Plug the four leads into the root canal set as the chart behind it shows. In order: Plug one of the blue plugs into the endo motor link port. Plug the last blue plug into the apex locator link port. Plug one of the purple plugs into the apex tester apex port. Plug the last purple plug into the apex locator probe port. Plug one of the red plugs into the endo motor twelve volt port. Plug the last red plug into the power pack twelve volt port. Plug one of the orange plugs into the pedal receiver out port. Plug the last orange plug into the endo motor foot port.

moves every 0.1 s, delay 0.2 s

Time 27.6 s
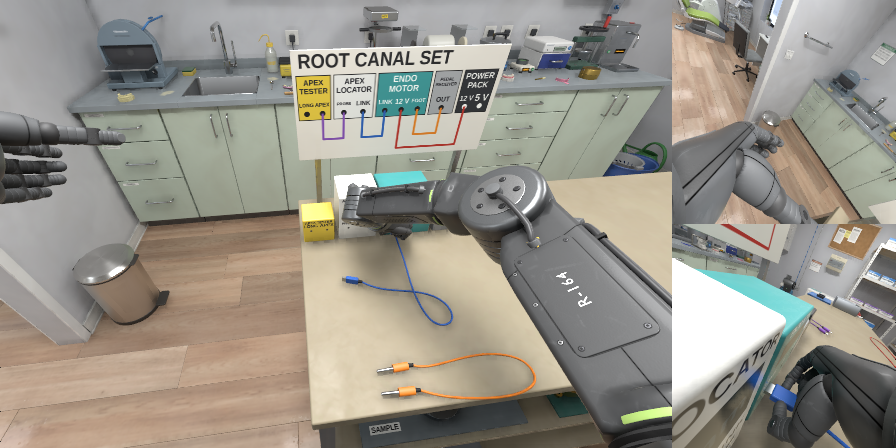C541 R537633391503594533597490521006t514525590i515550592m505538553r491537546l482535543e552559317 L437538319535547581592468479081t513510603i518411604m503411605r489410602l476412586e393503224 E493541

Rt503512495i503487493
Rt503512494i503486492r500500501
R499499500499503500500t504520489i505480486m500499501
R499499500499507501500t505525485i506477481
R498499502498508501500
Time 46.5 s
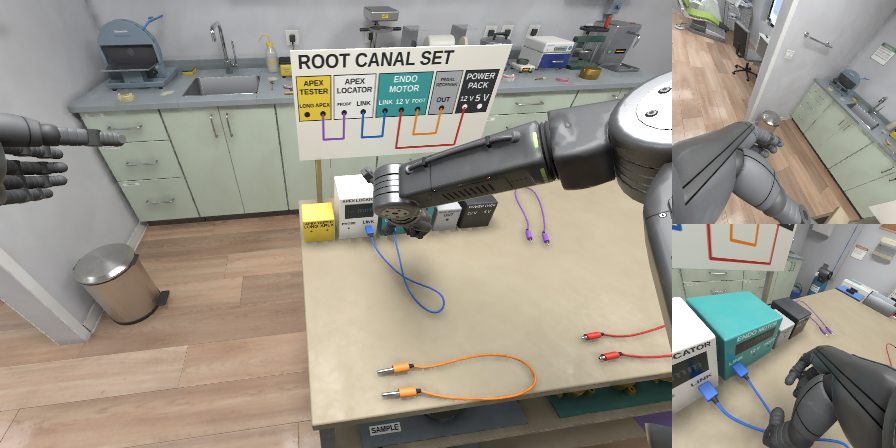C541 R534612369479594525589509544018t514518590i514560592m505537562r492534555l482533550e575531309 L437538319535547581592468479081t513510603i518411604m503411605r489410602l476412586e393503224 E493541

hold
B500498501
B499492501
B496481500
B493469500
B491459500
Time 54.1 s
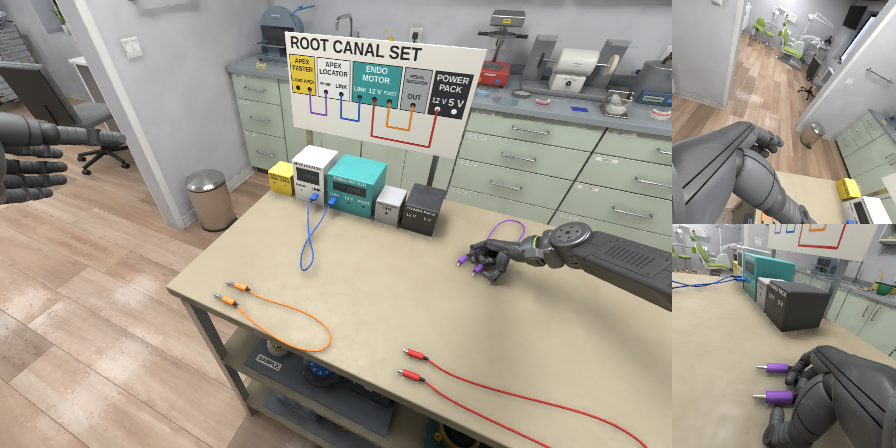C541 R584641367454588486470500596018t514518590i514560591m505537562r492534555l482533550e613572284 L437538319535547581592468479081t513510603i518411604m503411605r489410602l476412586e393503224 E493541

Rt500505500i500495500
hold
Ri500495500
Rt500502500i500495500
hold
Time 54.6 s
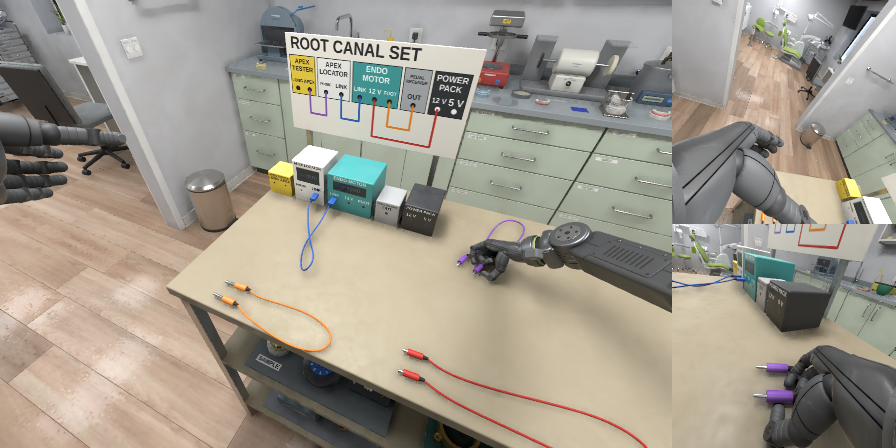C541 R584641367454588486470500596012t514522590i514556591m506537562r492534555l482533550e613572284 L437538319535547581592468479081t513510603i518411604m503411605r489410602l476412586e393503224 E493541

Rt500503500i500495500
Ri501495500
Rt500503500
Rt500504500
Rt500503499i500497498
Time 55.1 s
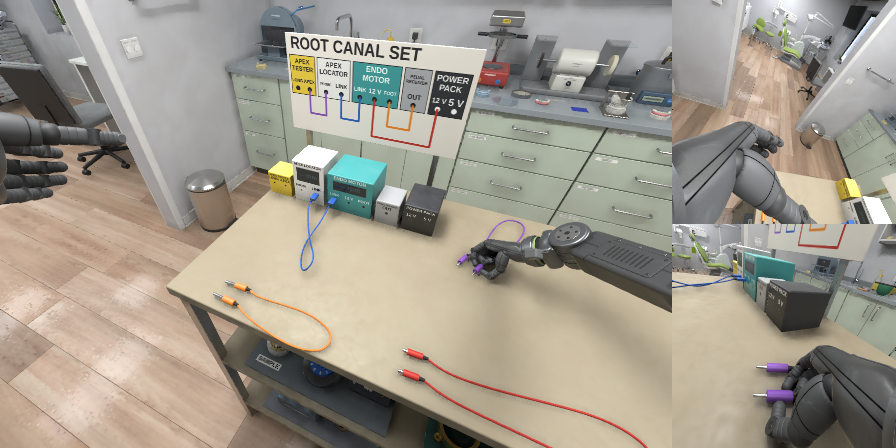C541 R584641367454588486470500596005t515525590i515549592m506537562r492534555l482533550e613572284 L437538319535547581592468479081t513510603i518411604m503411605r489410602l476412586e393503224 E493541

Rt500507497i501492496m500500498r500500498l500500498
Rt501511495i502489494m500500497
Rt501508497i502492496r500500498
Rt500506498i501494498m500500497r500500498l501500498
Rr500500498
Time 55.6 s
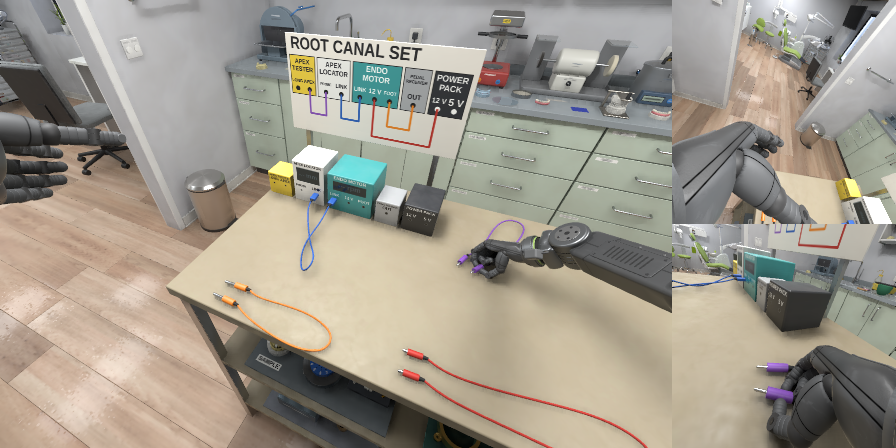C541 R584641366454588485470500596002t515527590i516547591m506537560r492534553l482533548e613572284 L437538319535547581592468479081t513510603i518411604m503411605r489410602l476412586e393503224 E493541

Rt500504498i500496498m500500497r500500498l501500498
Rt500506498i501494497r500500498l500500498
R498497498m500500497r500500498l500500498
R495490497t501505498i501495497r500500498l500500498
R490479495500501500500t500505498i500496498m500500498r500500498
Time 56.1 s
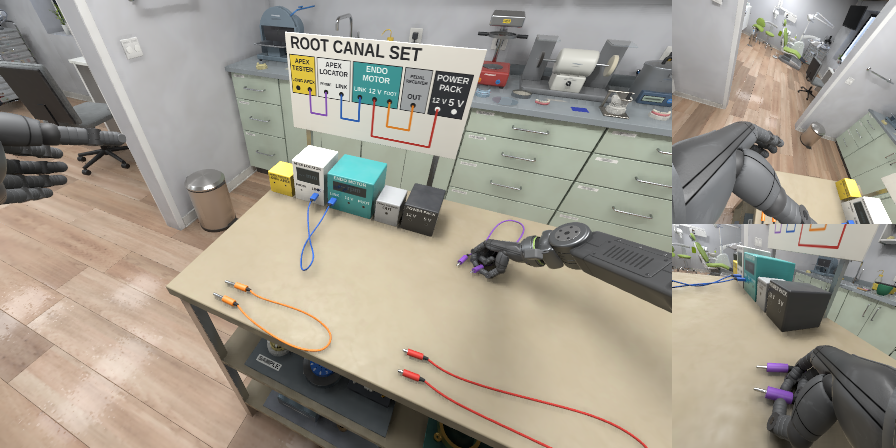C541 R584641366454588485470500596002t515527590i516547591m506537556r492534551l483533546e613572284 L437538319535547581592468479081t513510603i518411604m503411605r489410602l476412586e393503224 E493541

R484466493499505499500m500501498l500501499
R475457489498510498500i501495498r500501498
R463452484496516498500t500507497i501494496l500501499
R451454479494521498500t501508497i502492496
R440462476492525499500t501509496i501491495r499501499l500501499
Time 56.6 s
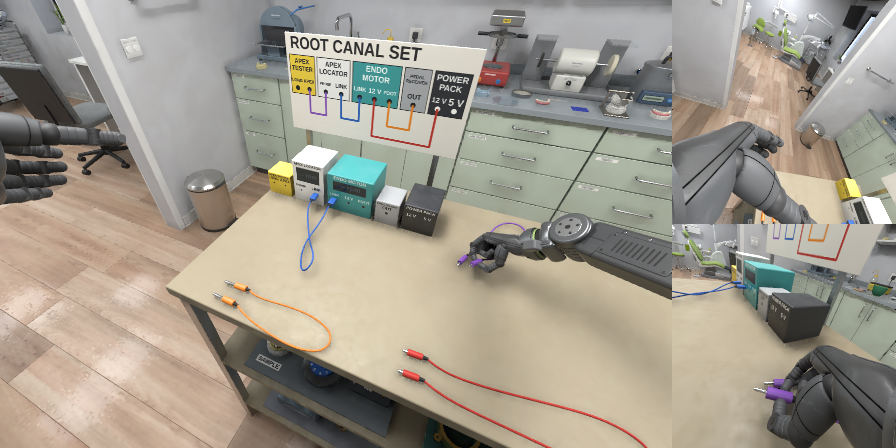C541 R578631364455588487477502597003t515527590i516547591m506538553r492534548l482534544e618564279 L437538319534547581592468479081t513510603i518411604m503411605r489410602l476412586e393503224 E493541

R433473474492528499500t502510495i502490494
R429482474492530500500t501511495r499501500e490488517
R427488474493531501500r500501500e482491529
R427491473493531501500t501512495i502489494
R429492473493529502500
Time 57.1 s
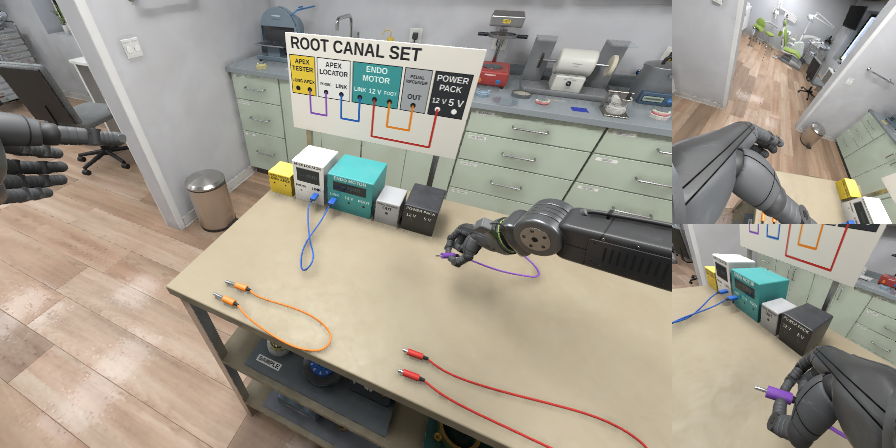C541 R553619354454588493513515598002t515527590i516546591m506538553r491536547l482535543e618556281 L437538319534547581592468479081t513510603i518411604m503411605r489410602l476412586e393503224 E493541

R435494475494524502500
R443495478495519502500
R454496482496514502500
R464497485497510501500e471498526
R478498490498506501500
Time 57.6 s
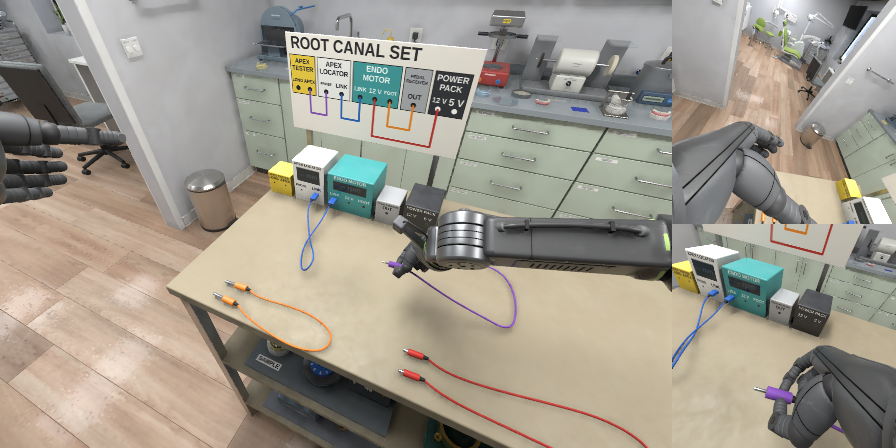C541 R524616344451587503547524585002t514528590i517546591m506538553r492536547l482535543e604556297 L437538319534547581592468480081t513510603i518411604m503411605r489410602l476412586e393503224 E493541

hold
Rt502508497i500492496
Rt502505498i500495498
hold
hold
